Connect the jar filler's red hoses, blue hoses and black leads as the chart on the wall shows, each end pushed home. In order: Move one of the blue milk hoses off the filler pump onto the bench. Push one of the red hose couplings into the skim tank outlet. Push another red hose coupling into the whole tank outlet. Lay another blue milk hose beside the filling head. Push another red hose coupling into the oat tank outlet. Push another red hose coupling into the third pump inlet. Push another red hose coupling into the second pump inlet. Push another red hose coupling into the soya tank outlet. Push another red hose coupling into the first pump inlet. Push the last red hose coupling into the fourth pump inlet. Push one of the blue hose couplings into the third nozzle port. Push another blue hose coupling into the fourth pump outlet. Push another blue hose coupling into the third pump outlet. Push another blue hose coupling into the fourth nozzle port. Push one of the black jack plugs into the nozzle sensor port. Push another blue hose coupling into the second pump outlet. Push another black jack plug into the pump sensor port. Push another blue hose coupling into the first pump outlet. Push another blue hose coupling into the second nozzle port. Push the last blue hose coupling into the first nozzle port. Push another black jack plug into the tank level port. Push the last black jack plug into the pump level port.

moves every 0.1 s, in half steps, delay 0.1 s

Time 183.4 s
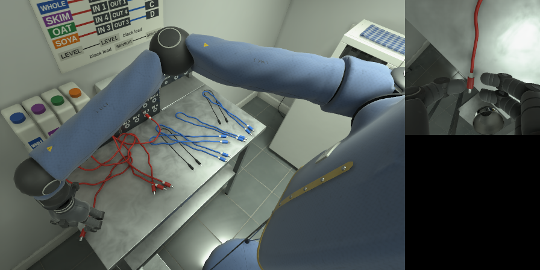C549 R418710320500600500600500500024t500476659i515522661m485522660e490579388

R497538497488498502500
R498540499492498500500
R501530498
R504524499
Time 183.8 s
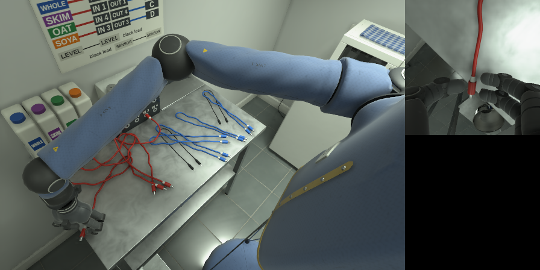C549 R417717319500600494600500501024t500476659i515522661m485522660e491585390

R504522499
R502514499
hold
hold
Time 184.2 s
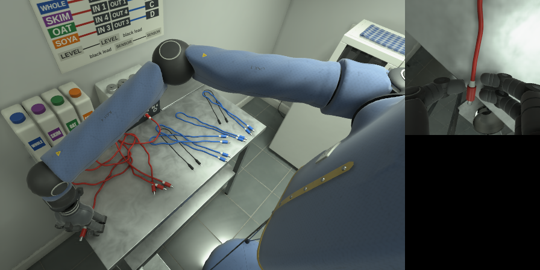C549 R417721319500600494600500501023t500476659i515522659m485522660e491588389

R504502499t500501499i500499500m500498499
R506500500t500505497i500496499m500495498
Rt500509496i500494498m500492497
Rt500511495i500493497m500491496
Ri500493498
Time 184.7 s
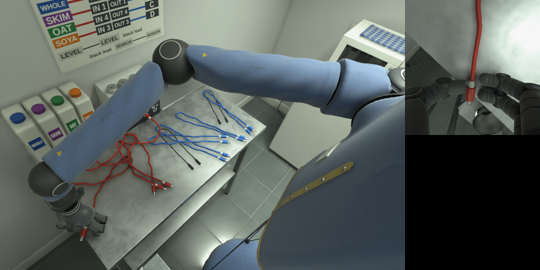C549 R418721319500600494600500501015t500481656i515518658m485518659e491588390

R502498499t500506498i500494499m500494498
Rt500506498m500494498
Rt500507498i500495498m500493498
Ri500494498m500492498
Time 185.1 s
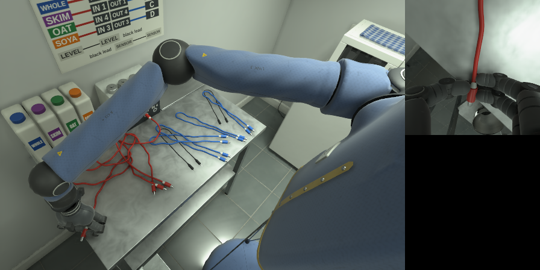C549 R418721319500600494600500501008t500485655i515514658m485516658e491588390

Rt500508497
Ri500493498m500491497
hold
Rt500508496i500493497
Ri500493497m500490496
Rt500509496
hold
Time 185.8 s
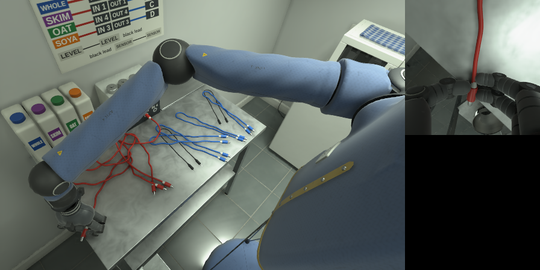C549 R418721319500600494600500501006t500486656i515513659m485515659e491588390

hold
R502476501492500500500
R504450507484504501500
R514438533482520503500
R529440562485538505500e551484627
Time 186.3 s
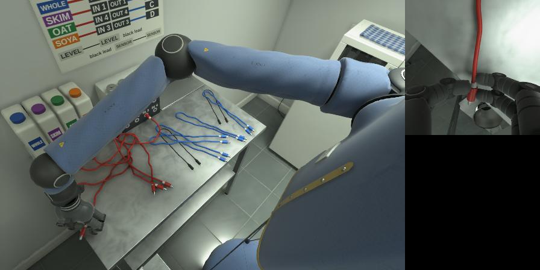C549 R418716320500599488600500499006t500486657i515513659m485516660e493586397

R538440585485552507500
R545438593484560509500
R549442598486564510500
R549446598488566510500
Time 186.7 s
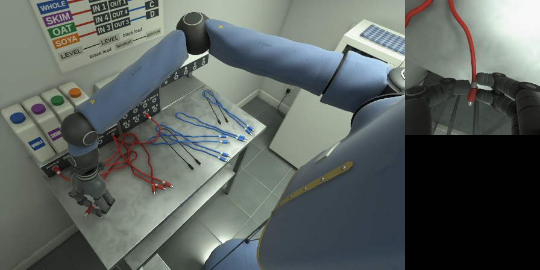C549 R425703336488597480593504464006t500486657i515513659m485516660e507584427

R547458599492568509500
R548472604498570507500
R550488610501572504500e543392545
R550502610504570501500e527388527
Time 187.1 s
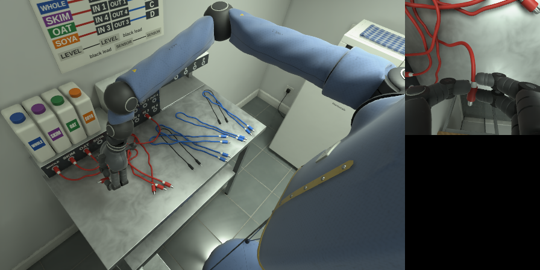C549 R435694359471595486562507422006t500486657i515513660m485516660e527586452

R554510624508576498500e529440527
R553518620506572494500e530498529
R549526615508568491500i500492496e520504517
R547524615508568491500e511490509
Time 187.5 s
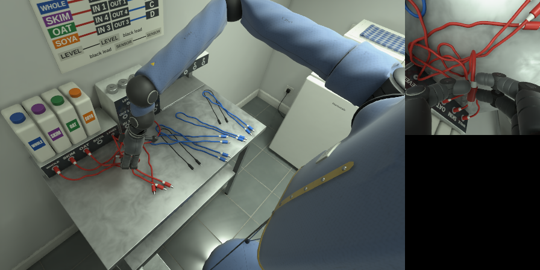C549 R446697384469595506514510402006t500486657i515513660m485515660e534572459

R548526611505568490500e509498508
R544518612505568490500e512506511
R543526606505564488500e509510508
R531526603502560487500e502488501
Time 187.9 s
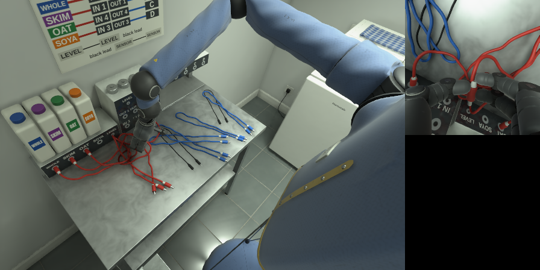C549 R457702411482596522464514408006t500486657i515514660m485515660e538571462

R507528586498542486500e489496491
R480530565495520483500
R468530545493506483500t500510494i500491495m500490496
R466524533492502486500
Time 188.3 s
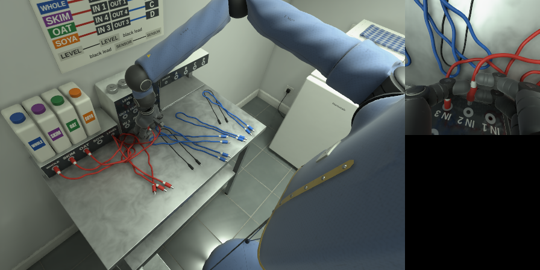C549 R460709430500597523438518423006t500485658i515514660m485515659e538571462

R479514519495500491500
R494504506
hold
hold
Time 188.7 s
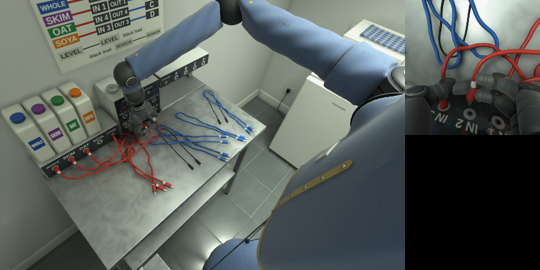C549 R455713435507598519439519423006t500485658i515514660m485515660e534575459

hold
hold
R499498496
R498498494
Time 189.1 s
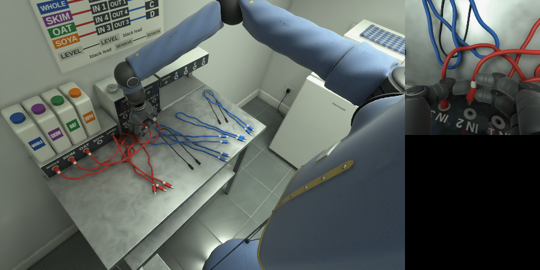C549 R455713435507598519439519423006t500485658i515514660m485515660e535575459

hold
hold
R493496504500498500500
R486494508500496500500
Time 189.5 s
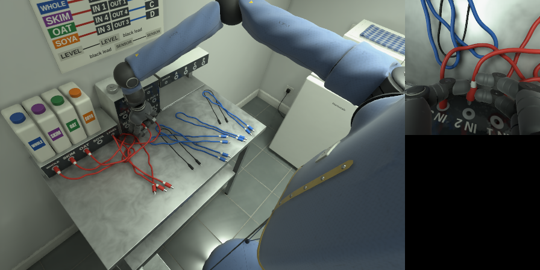C549 R455713435507598519439519423006t500485658i515514660m485515660e534575459

R484492509500496500500
R486492508502496499500
R488498508
R490502507
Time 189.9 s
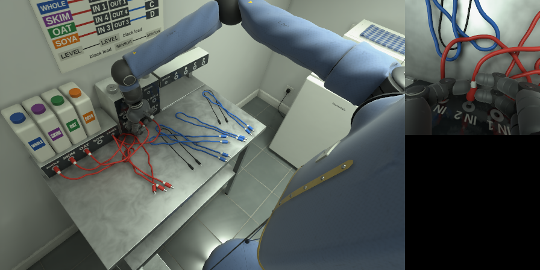C549 R451712437506598519441519421006t500485658i515514660m485515660e533575458

R494502506
R495498504
hold
hold
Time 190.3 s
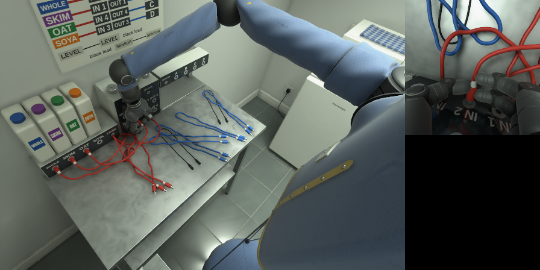C549 R449713439506598519441519421006t500485658i515514660m485514660e532576457

R500498500
hold
hold
R495498504500500500500
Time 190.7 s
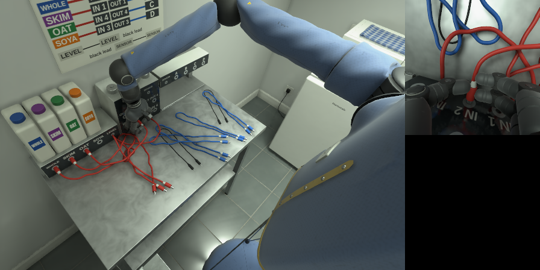C549 R449713439506598519441519421006t500485658i515514660m485514660e532576457

R488498510t500513493i500489494m500488495
R487498512m500488494
R487498512t500513492e492502494
R488498510e492500494
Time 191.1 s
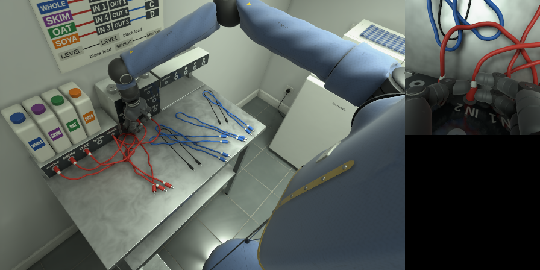C549 R448713441506598519441519421006t500486658i515513660m485514660e532576457

Rt500513492
hold
R493498504500500500500
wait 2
R496498501t500508495i500493496m500493496
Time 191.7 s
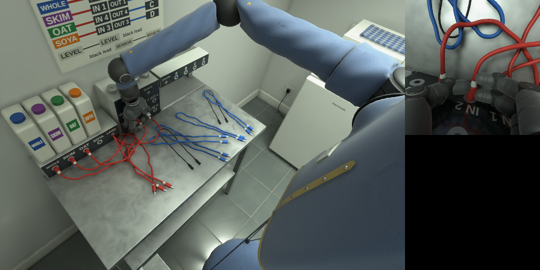C549 R447713441506598519441519421006t500486658i515513660m485514659e531576457

R499498498t500498499i500502499m500501499
Rt500492501i500508500m500507501
R500498500t500491501i500508500m500508501
Rt500491502i500507500m500508501
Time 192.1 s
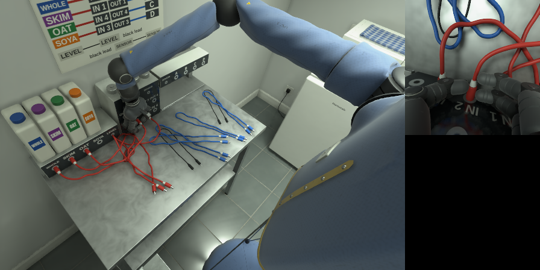C549 R447713441506598519441519421014t500481658i515518660m485517659e532575457

Rt500496500i500503500m500504500
Rt500499500m500501500
R503494495t500501500
R505478488
